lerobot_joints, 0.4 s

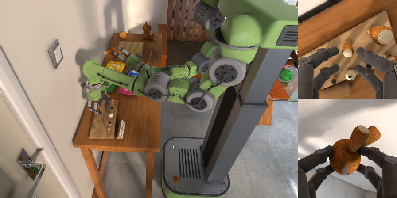R joints -28 -41 58 82 64 78 -157, 524 -220 1016, 77 -62 13, 31 55 78, 38, tips 20 -30 145, 18 24 145, -18 22 146, -18 -30 146. L joints -16 20 54 25 137 123 -142, 596 45 842, 0 0 -100, -43 -90 0, 30, tips 19 23 147, 18 -23 146, -18 -23 147, -18 23 146. Torso joints 663. Base. Camera 319 784 1643, 2 -72 -70, -100 -5 2
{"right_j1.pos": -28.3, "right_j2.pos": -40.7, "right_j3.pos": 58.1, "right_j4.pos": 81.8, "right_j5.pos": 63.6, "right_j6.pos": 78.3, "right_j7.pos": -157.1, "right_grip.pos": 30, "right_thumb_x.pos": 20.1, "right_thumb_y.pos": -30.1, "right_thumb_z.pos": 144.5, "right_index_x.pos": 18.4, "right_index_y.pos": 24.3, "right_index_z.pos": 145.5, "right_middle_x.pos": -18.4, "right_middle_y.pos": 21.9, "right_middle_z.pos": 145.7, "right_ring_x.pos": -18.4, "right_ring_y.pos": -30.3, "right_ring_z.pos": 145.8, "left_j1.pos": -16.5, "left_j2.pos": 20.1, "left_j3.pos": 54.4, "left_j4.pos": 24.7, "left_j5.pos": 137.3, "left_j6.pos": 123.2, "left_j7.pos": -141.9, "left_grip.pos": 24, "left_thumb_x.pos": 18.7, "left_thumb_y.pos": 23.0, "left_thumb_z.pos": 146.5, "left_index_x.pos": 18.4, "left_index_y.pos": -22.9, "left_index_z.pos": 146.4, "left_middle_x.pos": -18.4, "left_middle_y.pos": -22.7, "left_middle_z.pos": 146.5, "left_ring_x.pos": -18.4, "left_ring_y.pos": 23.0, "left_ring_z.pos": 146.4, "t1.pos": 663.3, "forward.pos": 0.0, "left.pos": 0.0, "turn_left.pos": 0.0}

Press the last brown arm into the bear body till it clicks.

{"right_j1.pos": -28.3, "right_j2.pos": -40.7, "right_j3.pos": 58.1, "right_j4.pos": 81.8, "right_j5.pos": 63.6, "right_j6.pos": 78.3, "right_j7.pos": -157.1, "right_grip.pos": 19, "right_thumb_x.pos": 18.1, "right_thumb_y.pos": 15.1, "right_thumb_z.pos": 123.3, "right_index_x.pos": 18.4, "right_index_y.pos": -30.8, "right_index_z.pos": 105.4, "right_middle_x.pos": -18.4, "right_middle_y.pos": -31.1, "right_middle_z.pos": 94.6, "right_ring_x.pos": -18.4, "right_ring_y.pos": 30.6, "right_ring_z.pos": 102.6, "left_j1.pos": -16.5, "left_j2.pos": 20.0, "left_j3.pos": 54.4, "left_j4.pos": 24.8, "left_j5.pos": 137.3, "left_j6.pos": 123.2, "left_j7.pos": -142.0, "left_grip.pos": 2, "left_thumb_x.pos": 18.7, "left_thumb_y.pos": 14.7, "left_thumb_z.pos": 145.6, "left_index_x.pos": 18.4, "left_index_y.pos": -13.7, "left_index_z.pos": 144.5, "left_middle_x.pos": -18.4, "left_middle_y.pos": -13.1, "left_middle_z.pos": 144.6, "left_ring_x.pos": -18.4, "left_ring_y.pos": 13.8, "left_ring_z.pos": 144.5, "t1.pos": 663.3, "forward.pos": 0.0, "left.pos": -0.1, "turn_left.pos": 0.0}
